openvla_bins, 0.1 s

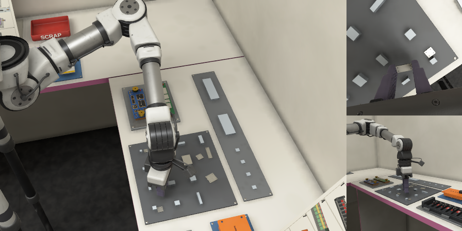R -30 204 1156, 0 68 73, -27 70 -66, 27. Base. Camera 1018, 0 -69 -73

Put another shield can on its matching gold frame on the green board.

127 114 138 128 124 123 0 128 128 128
